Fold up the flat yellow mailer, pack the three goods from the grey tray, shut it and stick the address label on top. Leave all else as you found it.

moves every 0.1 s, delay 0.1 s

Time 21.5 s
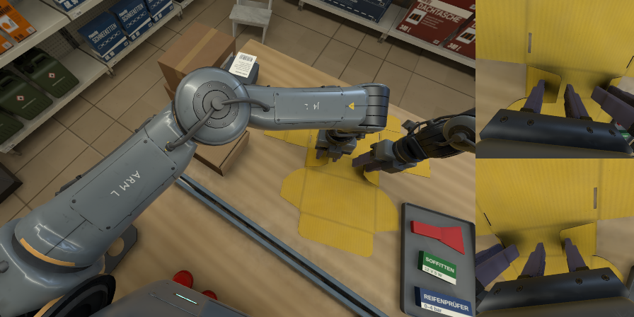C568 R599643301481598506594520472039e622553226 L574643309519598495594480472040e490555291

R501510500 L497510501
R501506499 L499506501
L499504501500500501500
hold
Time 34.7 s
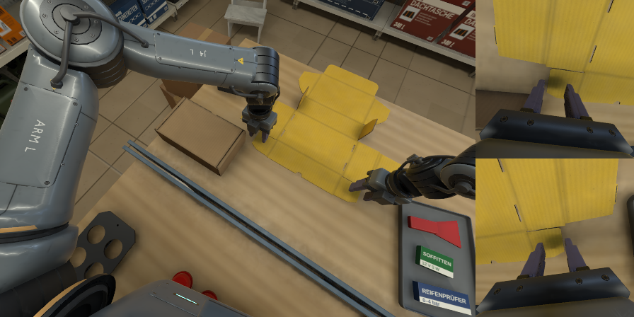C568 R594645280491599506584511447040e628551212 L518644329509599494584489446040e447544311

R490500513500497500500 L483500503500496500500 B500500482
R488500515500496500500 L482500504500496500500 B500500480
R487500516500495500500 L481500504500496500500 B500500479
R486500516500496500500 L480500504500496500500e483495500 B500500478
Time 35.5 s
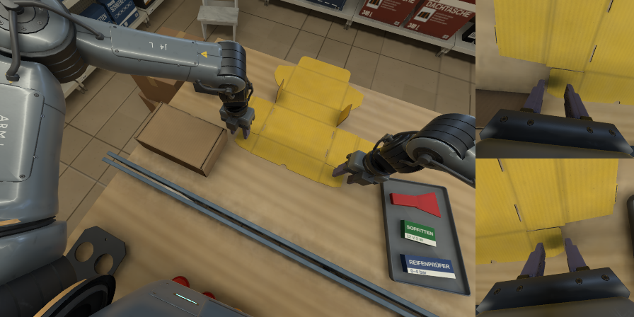C568 R583644293490599504590511458040e621550228 L501644332510599496590489457040e431542312

R487501513500496500500 L482500502500496500500 B500500480
R488500512500497500500 L483500501500497500500 B500500482
R489500510501497500500 L485500501500497500500 B500500485
R491500508501497500500 L488501501500497500500 B500500487
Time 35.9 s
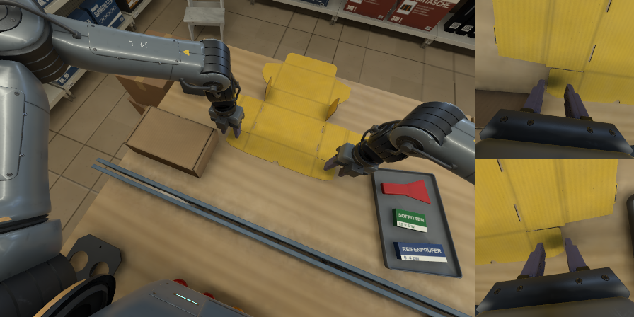C568 R577644299490599504592511462040e617550235 L493644332510599496592489462040e423542311

R493500506500498500500 L491501500 B500500489
R495500505e495496506 L493500500500499501500 B500500492
R497500503500499500500 B500500495
L498500500500499500500
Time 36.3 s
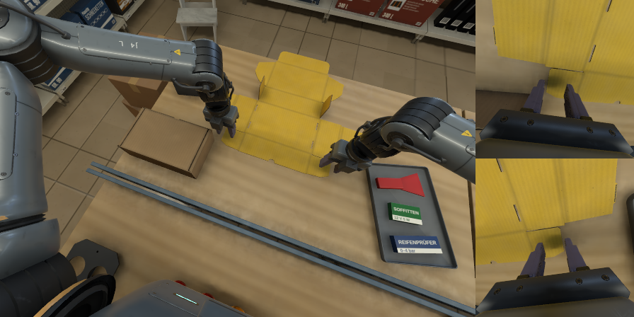C568 R574645301490599504593511465040e615549238 L490644333509599497593490465040e420542311

L499500500
hold
hold
R500501500 L500501500
R500505500 L500506499
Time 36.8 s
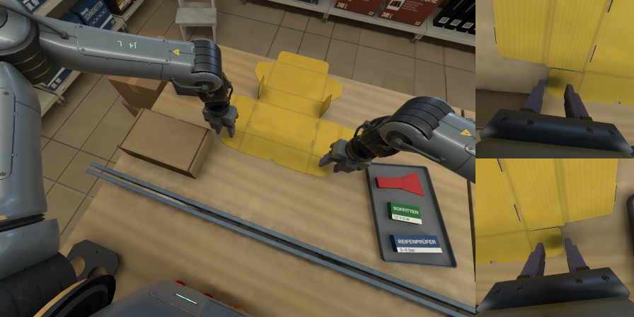C568 R574645301490599504593511466040e614549238 L489644333510599497593490465040e420542311

R500510500 L500512499
R500510500 L501512499
R499508500 L501509499
R499505501 L502505500
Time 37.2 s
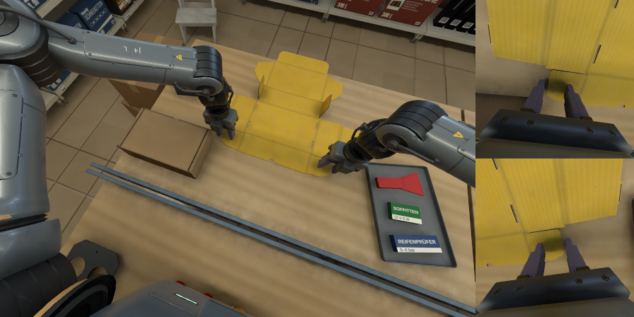C568 R574648301490599504593511465040e614551238 L489648332510599497593490465040e420544312

R498503501 L502502500
R497501501 L504501499
R496500501 L505501498
R495500502 L505501498
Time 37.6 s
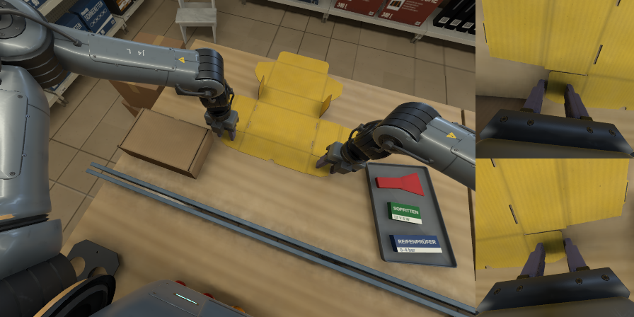C568 R574649302490599504593511465041e614552239 L490649332509600497593490466040e421545312

R497500501 L505501498
R498498501 L504499498
R498496501 L504496498
R497493501 L504493499
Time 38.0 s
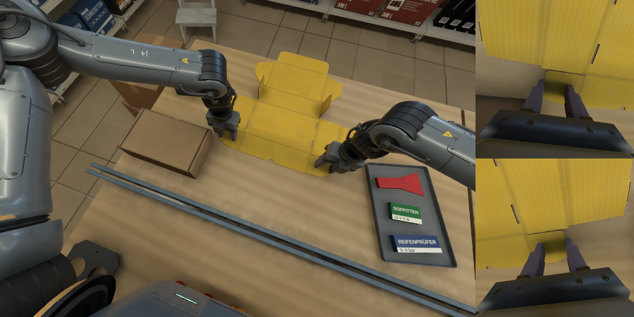C568 R573649302491599504593510465041e613551240 L491649332509600497593491465041e423545312

R495491502 L504491499
R494488502500499501500 L505489498499500499500
R492486503 L507486497
R490484504 L510484496
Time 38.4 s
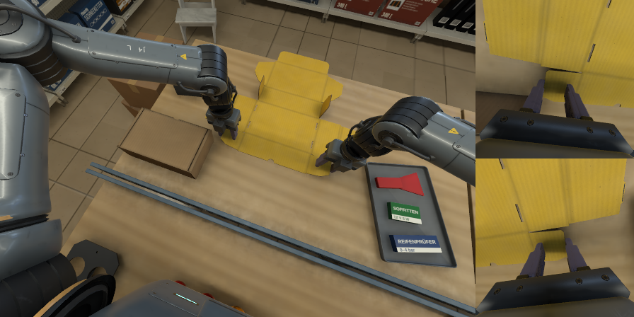C568 R572646302491600503593509465041e613550240 L492646332508600497594491466041e422543312

R487483505 L513483495
R484483506 L516483494
R481485507 L519484493
R478487508 L522487492
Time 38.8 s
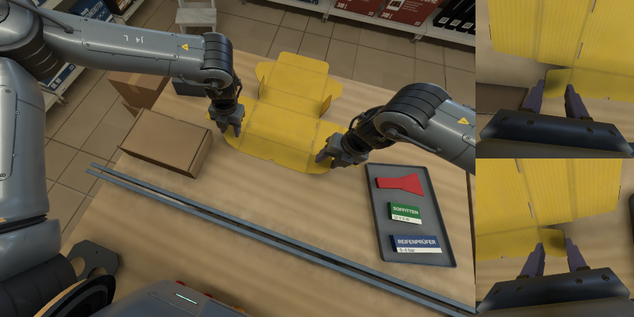C568 R569638303492600503593509465042e611546241 L495638330508600497594492466041e424540311

R477491508 L523491491e513495499
R476495509 L525495491e515496499
R475499509 L526499490
R475504509e487501513 L525505491
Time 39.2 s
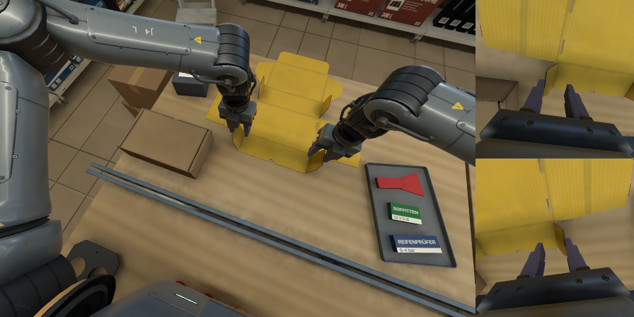C568 R560632306492600503593509465041e606543245 L503632327508600497594492466040e431536310

R477509508e488503512 L523510492
R479513507502500504500 L521514492499501496500
R482517506502500506500 L518518493498500494500
R486521504502500506500 L512522495497500493500
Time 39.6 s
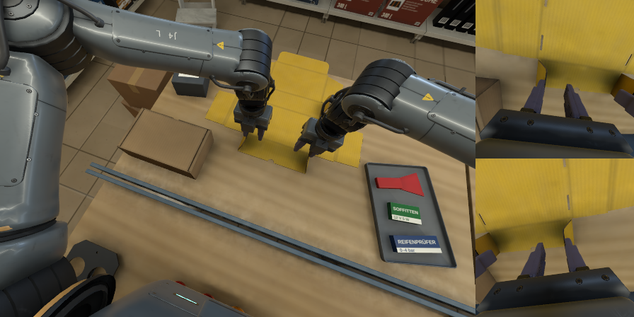C568 R550632310489599504593512466039e600543250 L514632323511599496593489465039e438537310

R491525502502500505500 L507525497497500494500
R492519503502500505500 L508519497
R496517502 L506518498500500498500
R500516501 L502516499
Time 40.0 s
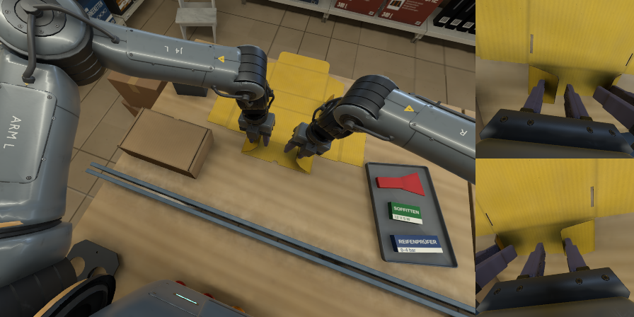C568 R545641312481598507592520466040e602550252 L519641322518598493592480466040e438544312

R501514499 L498514500
R501510499 L498510501
R501506500 L499506501
R500505500 L499503500
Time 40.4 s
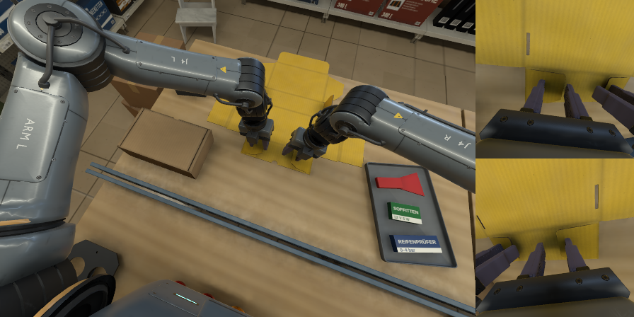C568 R545646312481598507592521466040e602553252 L519647322519598493592480466040e438548313

hold
hold
R497505499 L496503500
R493505498500501500500 L492502500500501500500
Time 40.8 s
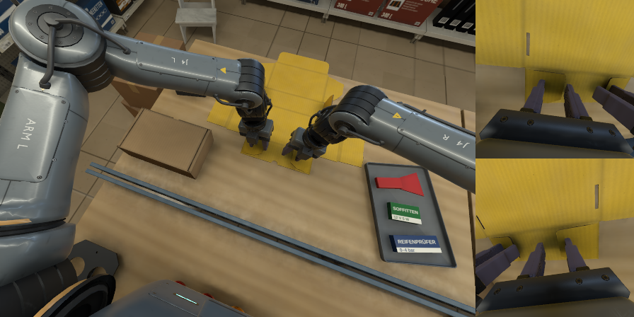C568 R545646312481598507592520466040e601553252 L519647322519598493592480466039e438548313

R488505494 L487502496
R485505489500501500500 L485503492500502501500
R487505484500501501500 L486503486
R490505480 L489502481e490498500
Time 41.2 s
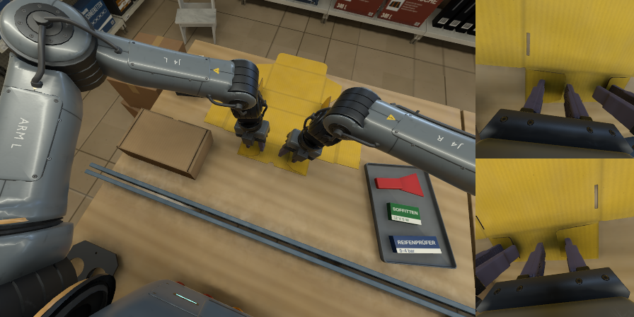C568 R541646311482598507592519465040e600554253 L515647320519598493591480464039e435548313

R492505478 L491502478499500500500e491498500
R492505477 L491502479e492499500
R493505480 L493502482e494499500
R495505484 L494502486e495500500
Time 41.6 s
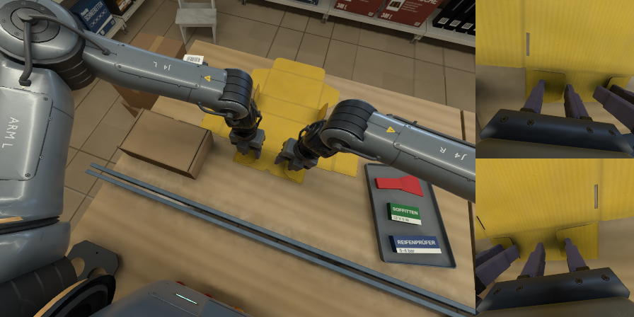C568 R538647303481598508591520465040e603554251 L512647313519598493591480464040e431547313

R497505490 L496502491e497501500
hold
hold
hold
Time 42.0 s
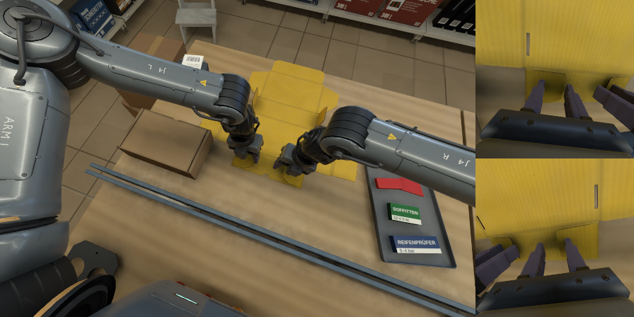C568 R537646300481598508591520464040e604554250 L511647310519598493591480464040e430547313

R504482495499499500500e502486495 L503480496499499500500
R509460495499498499500e507474488 L505457495500498501500
R514447498499498498500e505467486 L503446500501498502500
R519451500498498497500 L496450507501498504500
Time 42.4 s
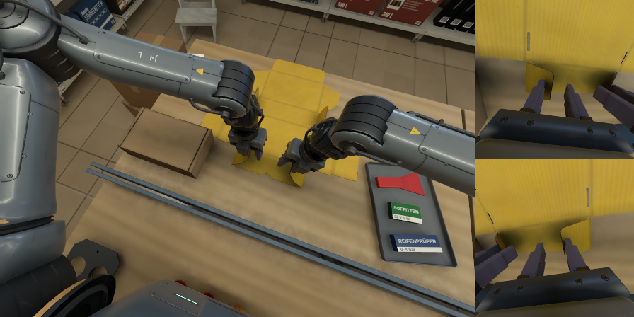C568 R539635299482598507592519466040e605548248 L512635309518598494592481466040e430542312

R529465509499499496500 L487466523501499504500
R541483517499500496500 L481484538501500504500
R547495523498500497500 L479496547501500503500e495495498
R548501526 L479502551501500502500e497498499
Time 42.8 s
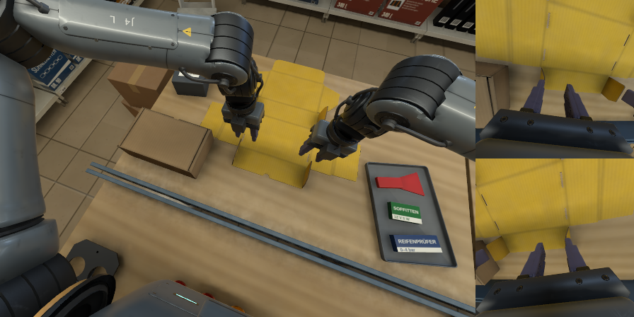C568 R554622304487599505593514467040e607539243 L506622321513599496593487467040e427533309

R548505526500500498500 L479505551
R548506524500500498500 L478506549500500502500
R548509520 L474510546
R549514515500500499500 L471514542501500501500
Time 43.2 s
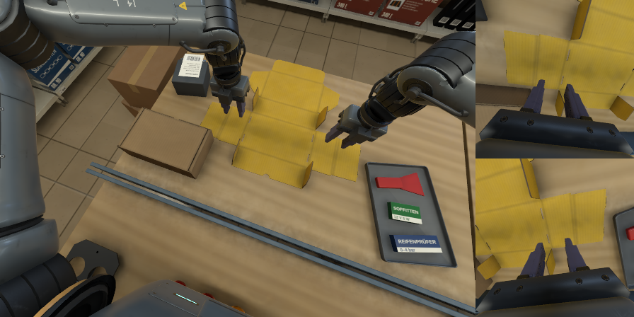C568 R575624315489599504594511467040e606540244 L496624343510599496594489467040e427533309

R549519507e504507499 L466519536
R548523501 L463523530e486518505
R543525498 L466525526e486521505
R536525498 L471525521e490522505
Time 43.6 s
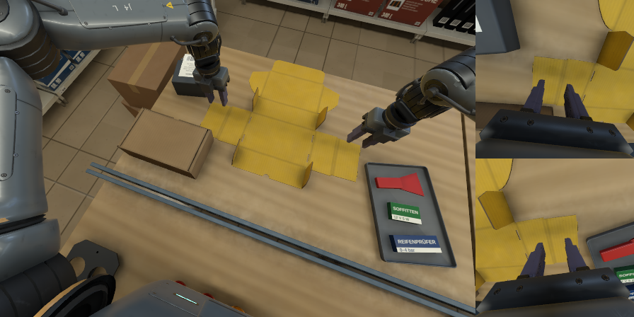C568 R594632317490599503594511467040e608543243 L483632357510599496594489466040e423539311

R523525499 L482525513e494523505
R510525499 L493525506e498519504
R502516500 L498516501
hold
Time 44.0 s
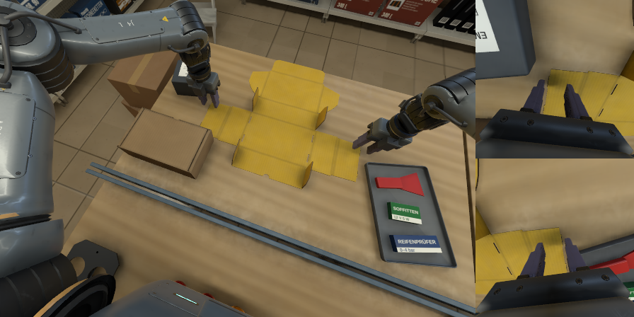C568 R605644317490599503594511467040e610550243 L474644363510599496594490467040e421549313

hold
hold
R500506500 L501506499
R500512499 L501512499
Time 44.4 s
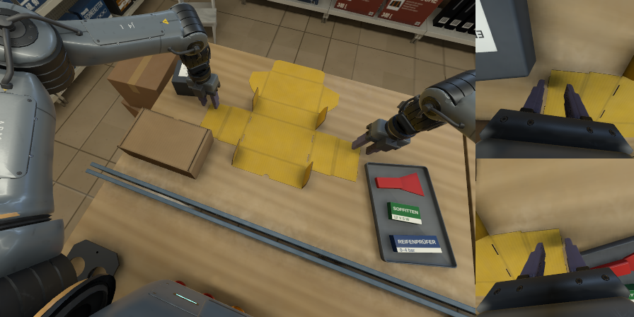C568 R605644317490599504594511467040e610550244 L474644363510599496594490467040e420549313

R499512499 L501512499
R499508500 L501509499
R499505501 L502505500
R498503501 L502502499
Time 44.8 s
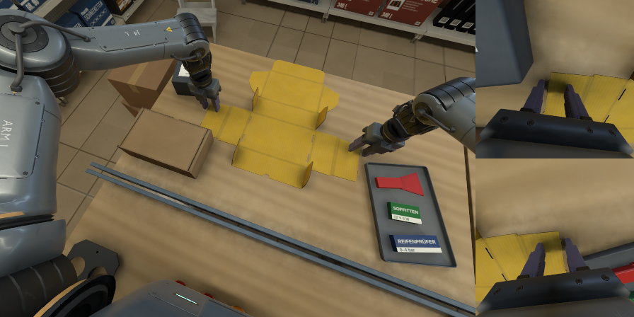C568 R604649317490599503594511467040e610553244 L475649362510599496594490467040e421552313

R497501501 L504501499
R496500501 L505501498
R496500501 L506501498
R497499501 L505501498
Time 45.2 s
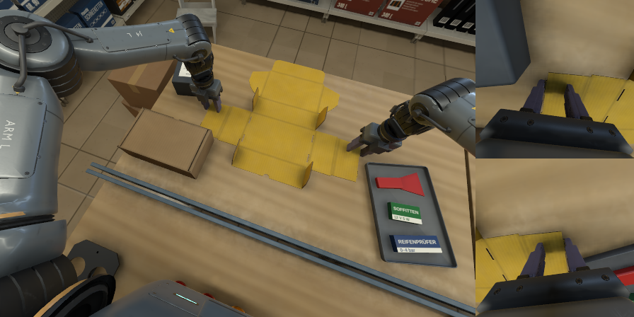C568 R603649317490599504594511467041e609553245 L476649362509600497594490467040e422552314

R497497501 L504499498500500499500
R497495501 L504496498
R496493502 L505493499
R495492502 L506492499
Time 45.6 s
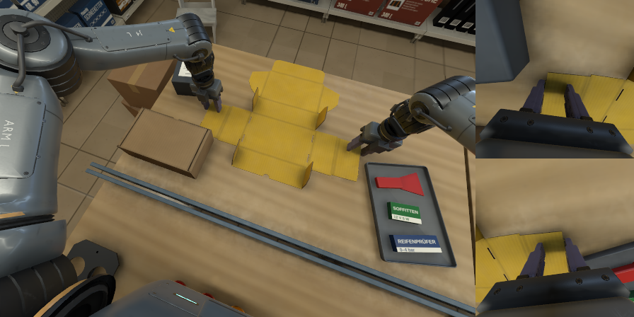C568 R603648317491600503594510467041e609553245 L476648362509600497594491467041e422552314

R493490503 L507490498
R491489503 L508488497
R490487504 L510486496
R488485504 L512485496
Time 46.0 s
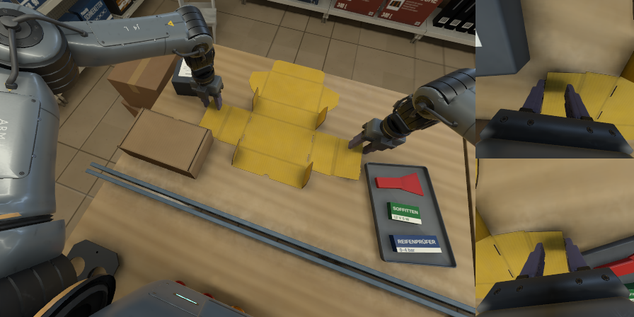C568 R602644317492600503594509466042e609550245 L477644362508600497594491468041e422550313

R486485505 L514484495
R484485506 L517484494
R481486507 L519485493
R479487507501499502500 L521487492
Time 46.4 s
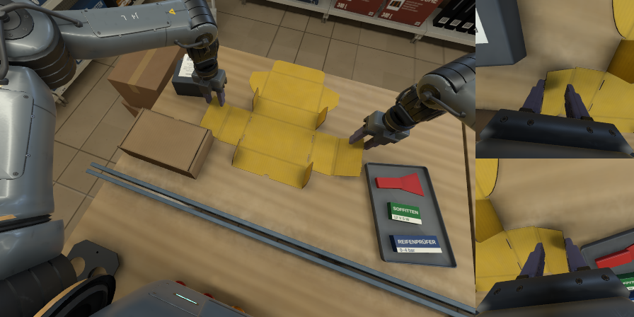C568 R599637318492600503594508466042e607547245 L480637361508600497594492468042e424546313

R482488505 L518488494
R482488507 L519489494
R481492508 L519492494
R480495507 L520494493
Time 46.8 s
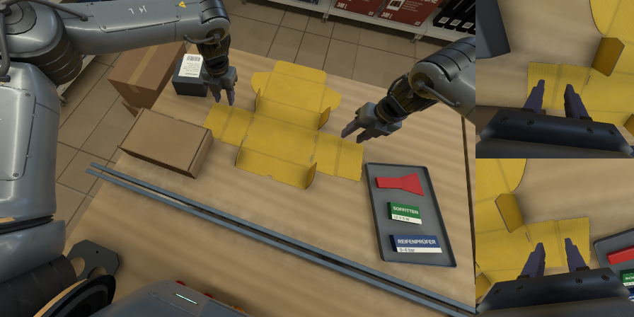C568 R589631322490599504594510467040e604544247 L490632357510599497594490467040e428544312

R479499506 L520498492
R479501507 L520502492
R480505508 L520505493
R480508507 L520508493
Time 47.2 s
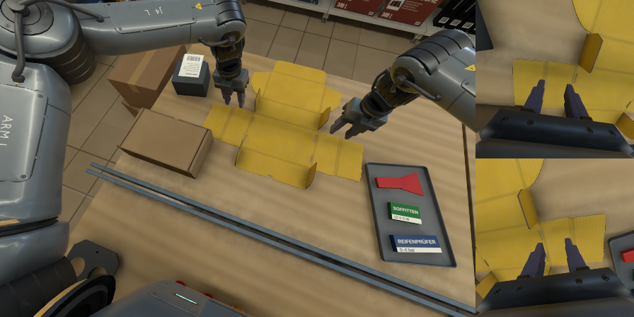C568 R580631325490599503594510467040e600544251 L499631354510599497594489467040e433544312

R482512506 L519511494e516504500
R485514505 L516514495
R489516504 L511517496
R493518503 L506518497
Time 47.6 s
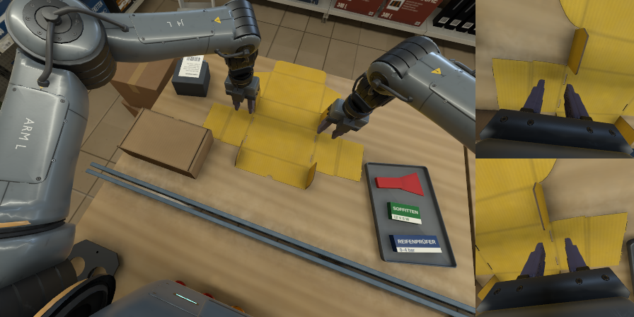C568 R573637328490599503594510467040e596547255 L506637351510599496594489467040e440546313

R497517501 L503517499
R500513500 L500513500
R506502498 L495501502
R510490497 L490490504
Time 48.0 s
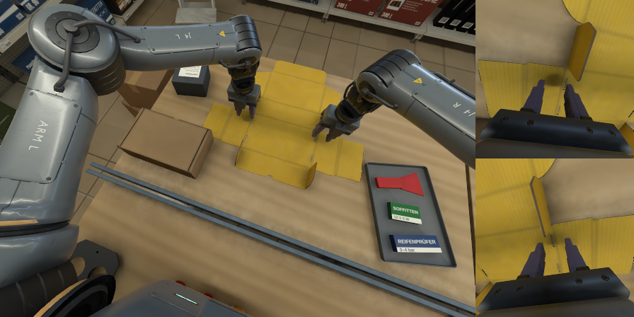C568 R572643328490599503594510467040e595551257 L507643351510599497594489467040e442550313

R514484496e507487492 L486485506
R516486494 L483486506
R518490493 L482490506
R518495493500500500480 L482495506500500501480
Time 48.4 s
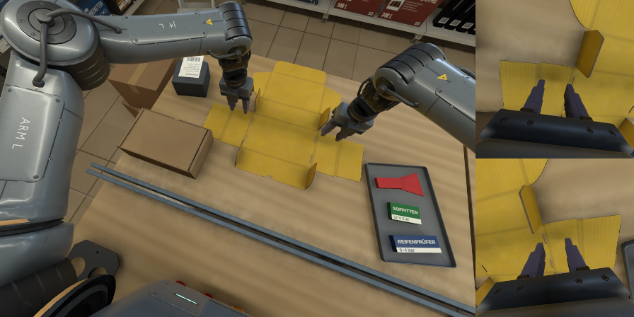C568 R578637326490599504594510467040e598548253 L501637353510599497594489467040e437547313

R525499491499500498500 L476499508501500502500
R529503490498500496500 L471503510501500503500
R520503493 L479503507
hold
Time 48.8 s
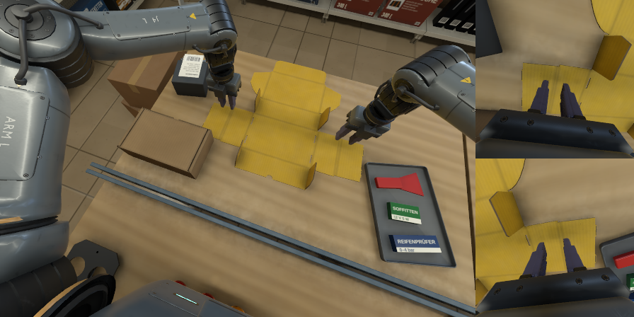C568 R589637322493600502594507467028e602547250 L490637357507600498594492467020e431546313

hold
R500500500500500500480 L501501500500500501480
hold
L500500500
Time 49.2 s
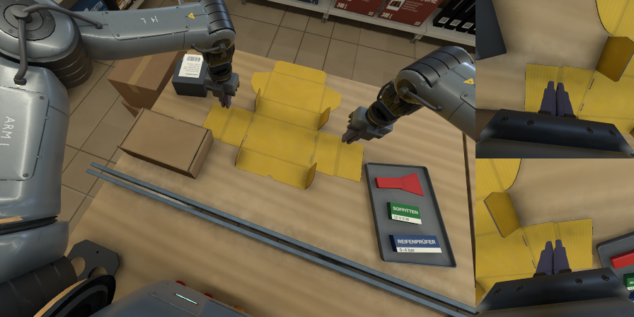C568 R590637322493600502594507467000e603547250 L490637357506600498594493467000e431546313

hold
hold
hold
R518500495501500501540 L485501503500499498540
R535501489501499503500 L471504507499499496500
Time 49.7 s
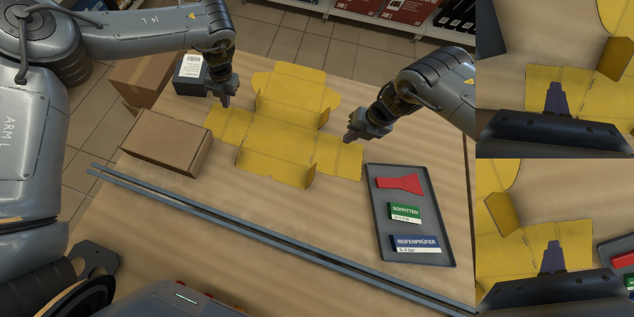C568 R590637322493600502594507467000e603547250 L489637357507600498594493467000e431546313

R539507487501499503500 L469510508
R533515489 L476516507
R522520493 L486518505
R509520497 L494517502
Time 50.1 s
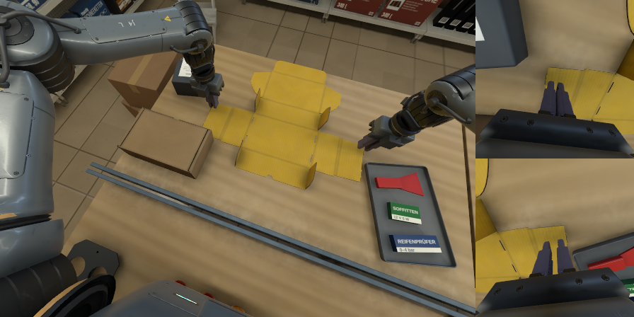C568 R606642317490599503594510468022e610549243 L477643361510599497594490468013e421548313

R502513499 L498511501
hold
hold
hold
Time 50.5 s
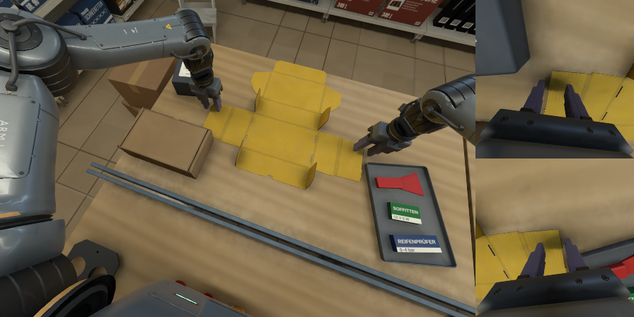C568 R607646316490599503594510468040e610552243 L476646361510599497594490468040e420551313

R500504501 L501504500
R501509502 L502508499e502500500
R500510501 L501509499
R499507501 L501507500
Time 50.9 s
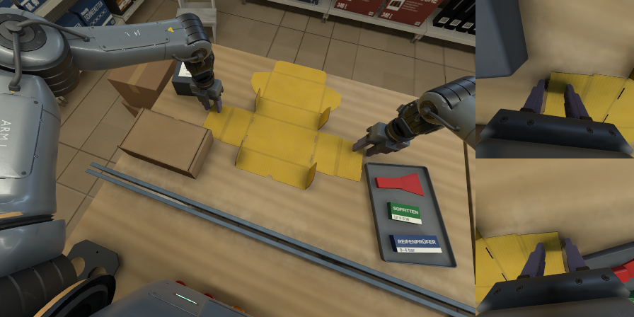C568 R607648317490599503594510468040e610553244 L477648361510599497594490468040e421551313

R499503501 L501504500
R498502501 L502503499
R495502502 L504503499
R492502503 L505503498
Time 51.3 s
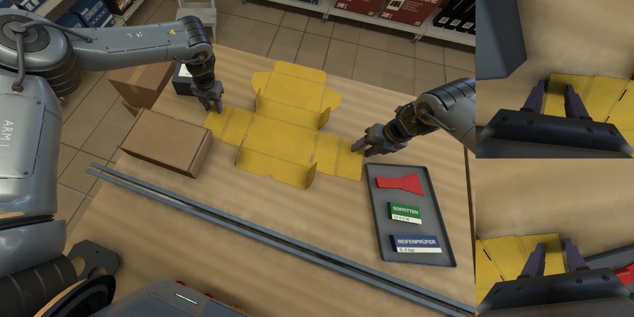C568 R607650317491600503594510467040e610554244 L477649361509600497594490468040e422552313

R490502504
R492501503 L505503498
R494501501
hold
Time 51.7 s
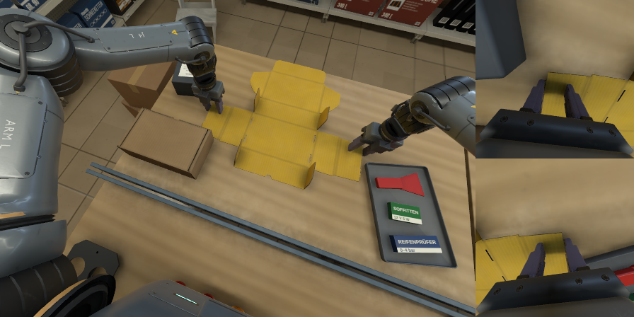C568 R605649318492600503594509467041e609554245 L477649361508600497594491468041e423552314

hold
R496499501 L505500498
R495497501 L505498498
R495495501 L506496498
R495493502 L506494498499500498500
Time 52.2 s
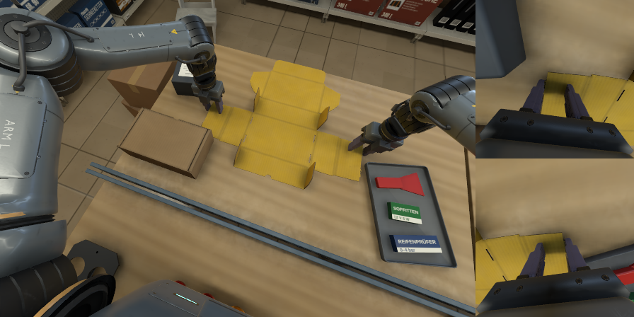C568 R605649318492600503594509467041e609554245 L478649361508600497594491468041e423551314

R494492502e499494500 L507492498
R493491502e499491499 L507491497
R492490502e499492499 L508489497
R491489503e499496500 L509489497
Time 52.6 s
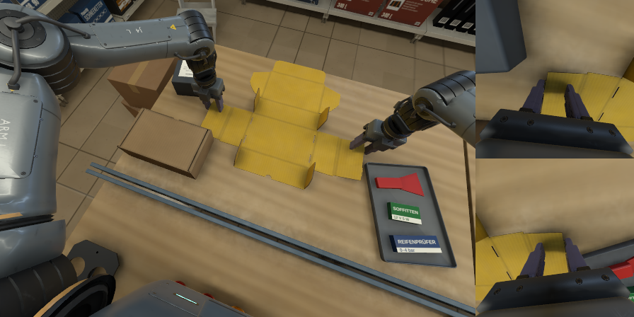C568 R604645318492600503594509467041e609551245 L478645360508600497595491469041e422550313

R490489503e499496500 L510488496
R490489503 L511488496
R491493503 L510492496
R493498502
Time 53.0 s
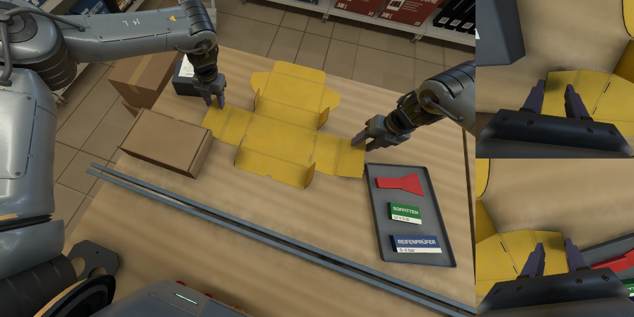C568 R602640318492600503594509467041e608548245 L480640360508600497595491469041e423547313

hold
hold
R491495503 L509496497
R487489504 L513490495
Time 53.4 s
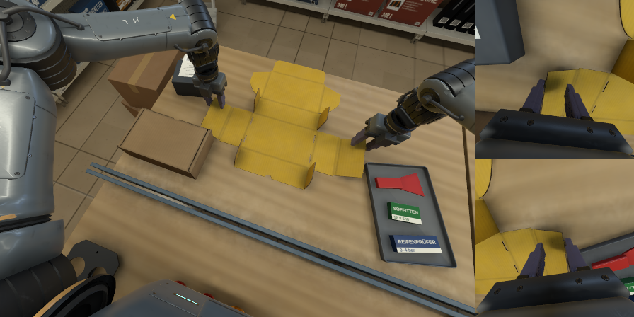C568 R602640318492600503594508467041e608548245 L480640360508600497595491469041e423547313

R483487505 L518487494
R481488506 L520487493
R480489506 L521489492
R479490507 L521490492
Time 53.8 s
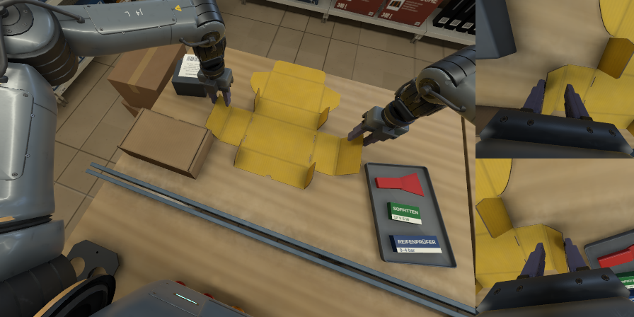C568 R596634321491600503594509468040e606545246 L486634358509600497594490468040e426544312

R478492507 L522492492
R479495507 L521495492
R479498507 L521499492
R479502507 L521502493
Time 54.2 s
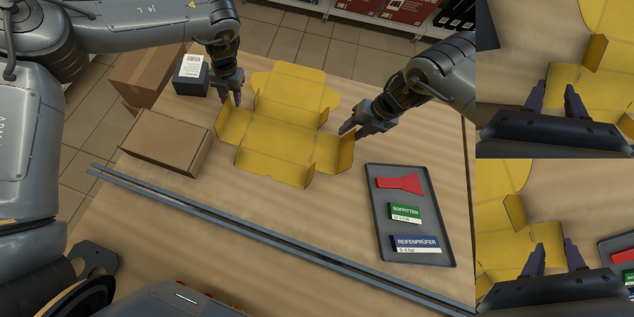C568 R587631324491600503594510468040e602544249 L495631355510599497594490468040e431543312

R478506507 L522505493
R479508507 L521508493
R481511506 L519512493
R484515505 L516515494
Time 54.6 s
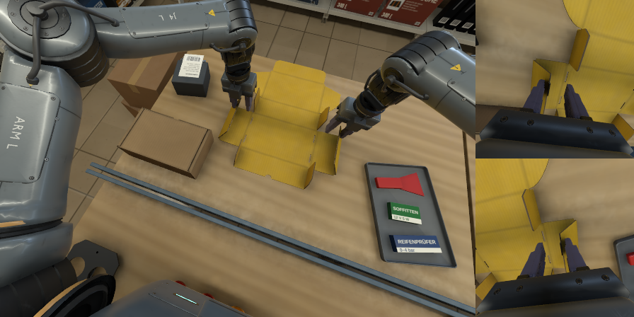C568 R578633327491600503594510468040e598545253 L505633352510599497594490468040e438544312

R488518503 L511517496
R493518502 L507518497
R497517501 L503518499
R501513499 L499513500
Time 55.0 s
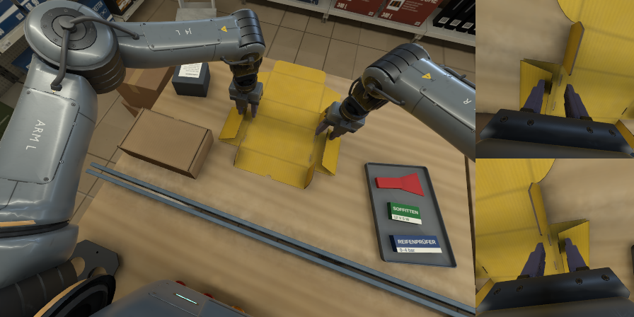C568 R573640328490599503594510468040e596550256 L509641350510599497594489468040e442549313

R506503497 L494502502
R510491496 L489491503
R514485496 L486486505
R516487495 L484487505
